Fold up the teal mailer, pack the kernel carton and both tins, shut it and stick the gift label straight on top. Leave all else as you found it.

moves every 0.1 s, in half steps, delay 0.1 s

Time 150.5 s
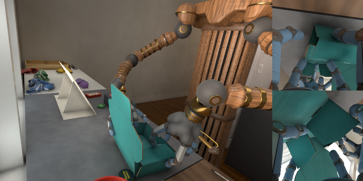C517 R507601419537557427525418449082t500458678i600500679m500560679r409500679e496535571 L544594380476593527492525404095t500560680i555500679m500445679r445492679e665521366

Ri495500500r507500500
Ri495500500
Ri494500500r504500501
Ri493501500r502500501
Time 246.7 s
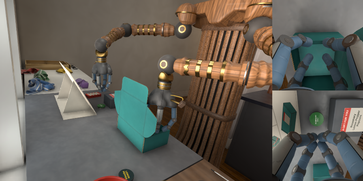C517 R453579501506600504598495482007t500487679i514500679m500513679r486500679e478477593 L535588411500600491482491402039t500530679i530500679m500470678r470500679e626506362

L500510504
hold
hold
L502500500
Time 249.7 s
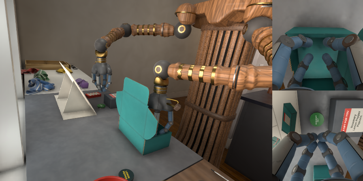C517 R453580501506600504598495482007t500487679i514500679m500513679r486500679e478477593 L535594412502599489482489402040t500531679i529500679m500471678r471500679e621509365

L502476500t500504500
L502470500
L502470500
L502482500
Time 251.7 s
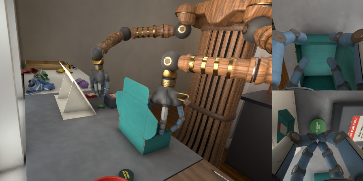C517 R450593502511599507598491482007t500487679i514500679m500513679r486500679e478485589 L541583403501600491481491402080t500551679i549500679m500451678r451500679e631502359

R502558502 L542472452
R502534502 L542472452504500500500
R500516502 L540472452504500500500
R502510500 L538474452504502500500
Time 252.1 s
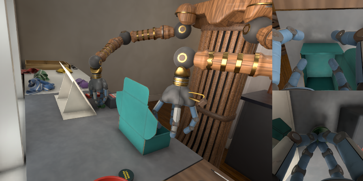C517 R450606503512599508598489482007t500487679i514500679m500514679r486500679e479493586 L550577393501600494480495402089t500555679i554500679m500446678r445500679e645498356

R504508500t500499500 L532474448504502500500
L522474444506502500500
R508506494t500498501 L508474440
R514506486t500498501r500500501 L496476442502500500500e506474494
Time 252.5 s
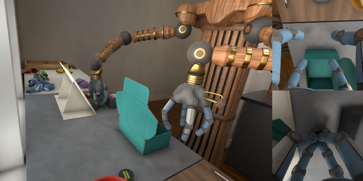C517 R450607503511599508598490482006t500488678i514500679m500514679r487500678e479493585 L556572383500600497479497402089t500555679i554500679m500445678r445500679e657495355

R522506474t500497501 L480480444502500500500
R528506464 L466484448
R534506458t500497502 L458488454
R534504458t500497502e496506462 L452490458
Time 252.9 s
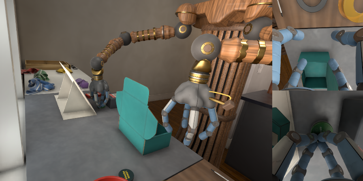C517 R453607498511599508598491482007t500487678i514500679m500514679r487500679e478494582 L552568369500600500478500402089t500555679i554500679m500445678r445500679e655490354

R534504460t500497502e496504460 L450492462
R532500460t500500501 L448494464
R534496460t500501500 L448494466
R534496462t500502499 L446496468
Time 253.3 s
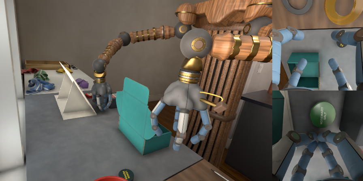C517 R459608488511599508598490482010t500485680i514500679m500514679r486500679e478495575 L541566360501600500478501402089t500555679i554500679m500445678r445500679e645489354

R536498466 L444502472e438498508
R540498468 L442508478e434498510
R542498470 L442516488e434506514
R542498474 L444524498e434514518
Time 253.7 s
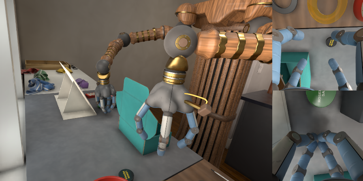C517 R467607480511599508598490482008t500486679i514500679m500514679r486500679e477496570 L528567354501600501478501402089t500555679i554500679m500445678r445500679e633488355

R532498484 L448532510e438518520
R516498494 L454538520e444520520
R504492500 L460542528e450526522
R500480502 L462544532e452528524
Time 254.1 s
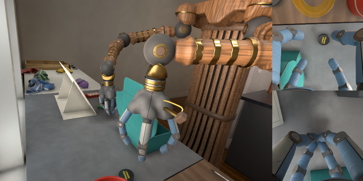C517 R473607476511599508598490482008t500486679i514500679m500514679r486500679e477497567 L517574355501600501478501402089t500555679i554500679m500445678r445500679e620491359

R502466502 L464544534e454524524
R504452504 L466544534e456522524
R504458504 L476532526500500502500
R504478502 L492512512
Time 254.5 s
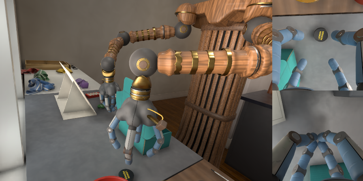C517 R474601476511599508598490482008t500486679i514500679m500514679r486500679e476493568 L508584361501600500478500402089t500555679i554500679m500445678r445500679e612496363

hold
R502500500 L502498500
hold
R484496518504500496500 L500516496
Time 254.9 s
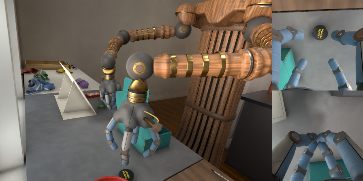C517 R474598476511599508598490482008t500486679i514500679m500514679r486500679e476492569 L507586363500600500478500402089t500555679i554500679m500445678r445500679e610497364

R458490542508500488500e498492500 L500542490
R438486558512500482500e498492498 L500560490
R434486564514500482500e500498496 L500566492
R438488566512500486500e500500498 L500566494
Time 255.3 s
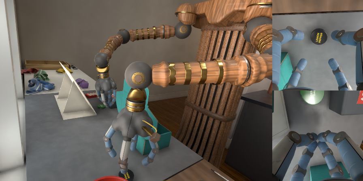C517 R466597484519597513597483481008t500486679i514500679m500514679r486500679e476490570 L506594361500600501478501402089t500555679i554500679m500445678r445500679e609501366

R440490566508500488500e500498502 L504566498
R444492570e500498514 L504552502
R448496574504500498500e502498522 L504536504
R452502574e504502524 L502520502
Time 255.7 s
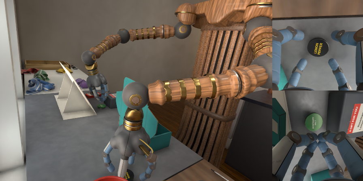C517 R453595499528594518595476480008t500486679i514500679m500514679r486500679e476489574 L506608360500600501478501402089t500555679i554500679m500445678r445500679e607508370

R454510572e504506520
R468536556e506522506
R486566530e508542486
R498566510e506542474
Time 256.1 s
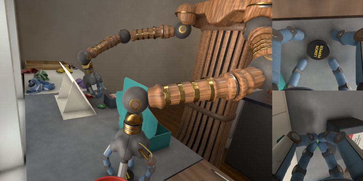C517 R443598514529594519595475480008t500486679i514500679m500514679r486500679e477491580 L506611360500600500478500402089t500555679i555500679m500445678r445500679e606509371

R502544500
R506520496
R508508494 Lr499500501
R510502488
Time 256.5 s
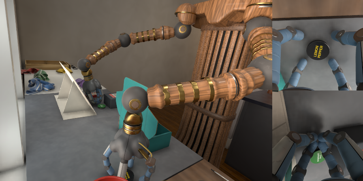C517 R442609515529594520595475480008t500486679i514500679m500514679r486500679e478497578 L506611360500600500478500402089t500555679i555500679m500445678r446500678e606509371

R516500480 Li500501500
R524498472
R528498464
R532498458e498504466
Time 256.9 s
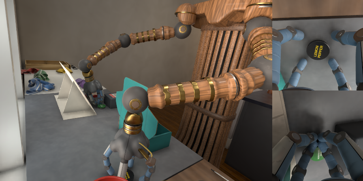C517 R445610511528594520595476480008t500486679i514500679m500514679r486500679e478498576 L506611360500600500478500402089t500555679i555500679m500445678r446500679e606509371

R534498456e498502466 Lr498499500
R534498458e500506468
R534498458e500508466
R534498458e502510466
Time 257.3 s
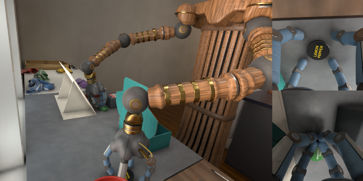C517 R452610501528594520595476480008t500486679i514500679m500514679r486500679e478498571 L506611360500600500479500402089t500555679i555500679m500445678r445500679e606509371

R536498458e502508466
R538498460e502506468
R540498462e502508470 Li501501501
R540498464e502508470
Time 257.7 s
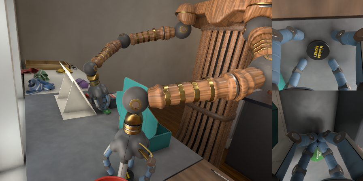C517 R459610492528594520595476480008t500486679i514500679m500514679r486500679e478499566 L506611360500600500479500402089t500555679i555500679m500445678r445500679e606509371

R540498466 Lr498500501
R532498476 Lr499500501
R516498490
hold
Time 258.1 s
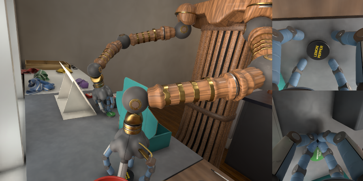C517 R467610485528594520595476480008t500486679i514500679m500514679r486500679e478500562 L506611360500600500479500402089t500555679i555500679m500445678r445500679e606509371

hold
hold
Li501500500r499501500
hold
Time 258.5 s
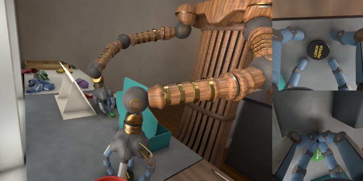C517 R467610485528594520595476480008t500486679i514500679m500514679r486500679e478500562 L506611360500600500478500402089t500555679i555500679m500445678r445500679e606509371

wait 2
R500486502t500497500i503500500m500503500r497500500 Lt500496500i497500500m500503500r503500500
R500476504t500491500i509500500m500509500r491500500 Lt500491500i491500500m500508500r509500500
R500470504t500486500i514500500m500514500r486500500 Lt500488500i488500500m500511500r512500500
R502472504t500483500i517500500m500517500r482500500 Lt500488500i488500500m500511500r512500500
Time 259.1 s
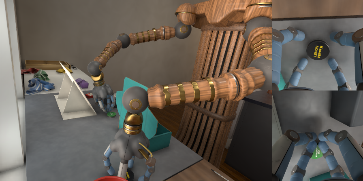C517 R467606485528594519595476480018t500481679i518500678m500518679r482500679e478498563 L506611360500600500478500402079t500549679i551500679m500450679r449500679e606509371

R504474500496500504500t500483500i519500500m500519500r481500500 Lt500488500i488500500m500511500r512500500
R508478494494500508500t500482500i519500500m500519500r481500500e496482510 Lt500488500i488500500m500511500r512500500
R510484492494502510500t500482500i519500500m500519500r481500500 Lt500488500i488500500m500511500r512500500
R514488488494502510500t500483500i518500501m500518500r482500500 Lt500494500i488500500m500512500r512500500
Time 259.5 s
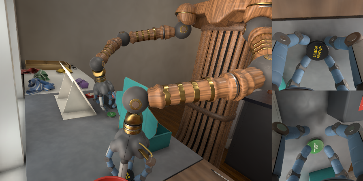C517 R467601485524596517596479480061t500459679i540500678m500540679r460500679e477495566 L506610360500600500478500402052t500534679i537500679m500462679r463500679e606509371

R514490488492500510500 Lt500497498i497500498m500505498r504500498
R514490488492500510500 Lt500492495i491500494m500511494r511500494
R512492490492502512500i503500500 Lt500487493i484499491m499517491r517500491
R512492488492502512500 Lm499518491r517500491
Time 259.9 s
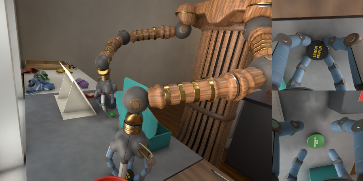C517 R470600482516598511597486481090t500445679i554500679m500554679r446500679e476493569 L506611360500600500478500402050t500533679i535500679m500463679r465500679e606509371

R514490488492502510500 Lr517500492
R516490490492502510500e498492504
R514492490492502512500 Lm499517493r516500493
R514492488492502512500
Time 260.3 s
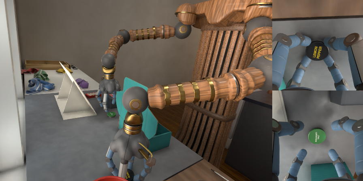C517 R472598479508600506598493480090t500445679i555500679m500555679r445500679e476491572 L506611360500600500478500402049t500533679i534500678m500464678r465500678e606509371

R514490488492502510500
R512492490492500510500
R508494494 L504494502
L502486502
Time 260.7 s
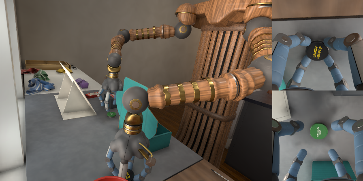C517 R474597476501600500598499479090t500445679i555500679m500555679r445500679e476490574 L506611360500600500478500402049t500533679i534500678m500464678r465500678e606509371

L502472500
L502458500
L502440500
L500428502e496464488
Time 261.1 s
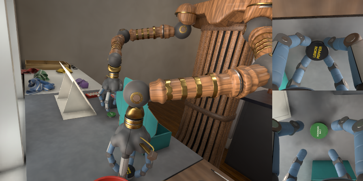C517 R474597476500600500598500479090t500445679i555500679m500555679r445500679e476490574 L506604360500600500478500402049t500533679i534500678m500464678r465500678e608507369

L502426500e496460488
L502426500e496464490
L502426502e496470492
L502430502e494466492
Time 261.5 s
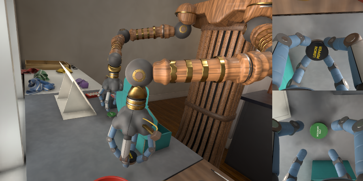C517 R474597476500600500598500479090t500445679i555500679m500555679r445500679e476489574 L506588360499600500478500402049t500533679i534500678m500464678r465500678e610499365

L502456500e490480498
hold
hold
hold
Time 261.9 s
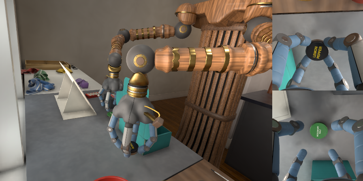C517 R474597476500600500598500479090t500445679i555500679m500555679r445500679e476489574 L506581360500600500478500402049t500533679i534500678m500464678r465500678e610494364

R504512502 L536474478
R504526504 L572452460
R506530504 L596452471e586480465
R506530502 L606468501e592488471
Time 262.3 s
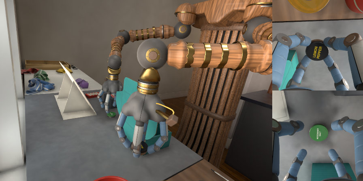C517 R474601476500600500598500479090t500445679i555500679m500555679r445500679e476491574 L516575355500600500479500402049t500533679i534500678m500464678r465500678e618492360

R504532502 L606486529e592500479
R500532502 L600498551e584510487
R500530502 L596504563e578514494
R500524502 L592506567e572514498
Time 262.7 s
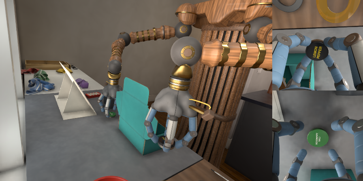C517 R475608476500600500598500479090t500445679i555500679m500555679r445500679e477496573 L538572362499600499478499402049t500533679i534500678m500464678r465500678e640491355

R500514502 L584508577e560516502
L569510588e540518504
R502498502 L533510600
L497510608
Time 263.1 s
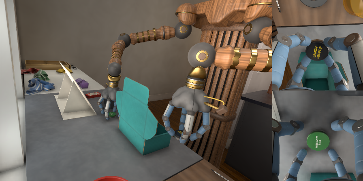C517 R475610476500600500598500479090t500445679i555500679m500555679r445500679e478498572 L554574378499600499479499402049t500533679i534500678m500464678r465500678e656494355

L463510606m499518492
L443510598
L433508592e394516517
L433508592e394514523
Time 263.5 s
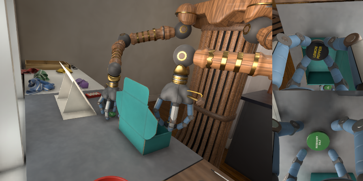C517 R474611476500600500598500479090t500445679i555500679m500555679r445500679e478498572 L545577400500600500479500402049t500533679i534500678m500464678r465500678e643500357

L437516586e400520529
L442530576
L456552552
L470572528
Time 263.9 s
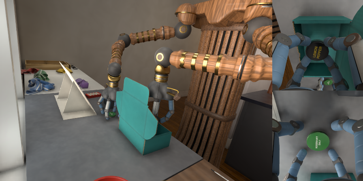C517 R474610477500600500598500479090t500445679i555500679m500555679r445500679e478498572 L531582418501600500478500402049t500533679i534500678m500464678r465500678e622504362

L484578510
L496574502
L500570500e500530514
L502564498
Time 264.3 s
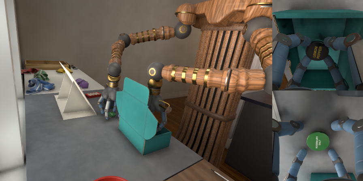C517 R474610477500600500598500479090t500445679i555500679m500555679r445500679e478498572 L528599420501600500479500402049t500533679i534500678m500464678r465500678e617513368

L502546500
L504528500
L504516500
L502510500
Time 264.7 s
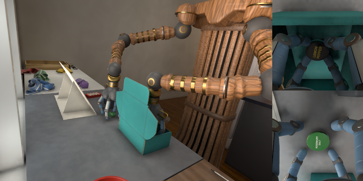C517 R474610477500600500598500479090t500445679i555500679m500555679r445500679e478498572 L528608420500600500478500402049t500533679i534500678m500464678r465500678e617517370

hold
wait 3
Rt500503500i497500500m500498500r503500500 Lt500491496i489500495m499514494r512500495
Rt500509500i491500500m500492500r508500500 L504500500t500497499i496500499m500505499r504500499
Rt500512500i488500500m500489500r512500500 Lt500501500i501500500m500499500r499500500
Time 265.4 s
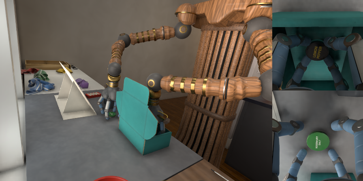C517 R474610477500600500598500479089t500445679i555500679m500554679r446500679e478498572 L528609420500600500478500402049t500533679i534500678m500464678r465500678e617518370

Rt500512500i488500500m500489500r512500500 L502500502t500501500i501500500m500499500r499500500
Rt500512500i487500500m500489500r512500500 Lt500502500i502500500m500498500r499500500
Rt500512500i487500500m500489500r512500500 Lt500502500i502500500m500498500r498500500
Rt500512500i487500500m500488500r512500500 Lt500507500i506500500m500495500r495500500
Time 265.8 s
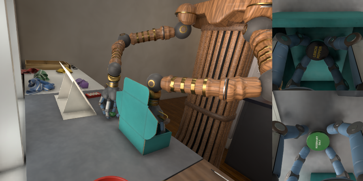C517 R474610477500600500598500479063t500460679i541500679m500542679r459500679e478498572 L528610420500600500478500402053t500535679i536500679m500461679r463500679e617518370

Rt500505500i494500500m500488500r511500500 L502492500t500508500i507500500m500494500r493500500
Rt500503498i494500497m500496498r505500498 L502466500m500496500r495500500
Rt500507495i487500493m500489494r511500494 L502438500
Rt500513493i481501490m500483490r517501490 L504426500
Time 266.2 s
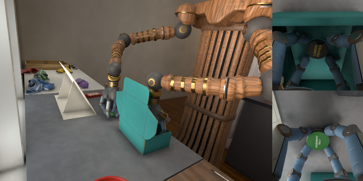C517 R474610477500600500598500479052t500466680i535500681m500537681r464500681e478498572 L528608420500600500478500402065t500542679i542500679m500457679r458500679e617517370

Rr518501491 L506424500
Ri482500492 L524420502e506460480
L544418500502502500500
Rt500511495 L554418486510508500500
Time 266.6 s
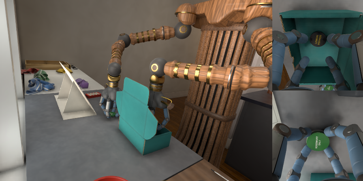C517 R474611477500600500598500479050t500467678i534500679m500537678r465500679e478498572 L530590420500600500478500402068t500543679i544500679m500456679r456500679e619509365

L558422466520516502500
L550434446530526504500
L540446430538532504500
R502492500 L532450424540532506500
